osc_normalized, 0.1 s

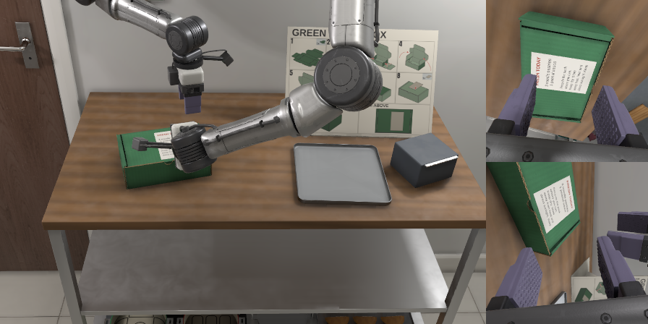R -90 58 174, 76 41 -50, 44 24 86, 59. L 61 83 190, 0 0 -100, -88 -47 0, 60. Base. Camera -1063 -277 903, 78 15 -61, 21 -98 2

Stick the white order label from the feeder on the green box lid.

done
